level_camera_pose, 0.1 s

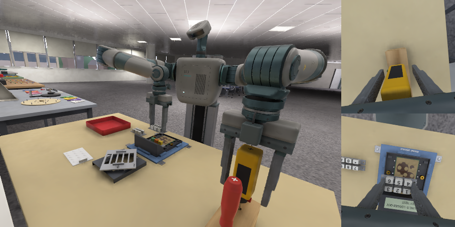R -49 281 740, -1 100 0, 78 0 -63, 67. L 176 246 294, 0 100 0, 74 0 -68, 77. Base. Camera 376, 1 27 96, 100 -5 0
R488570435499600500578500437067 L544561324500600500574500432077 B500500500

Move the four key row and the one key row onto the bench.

R473573444499600500577500436057
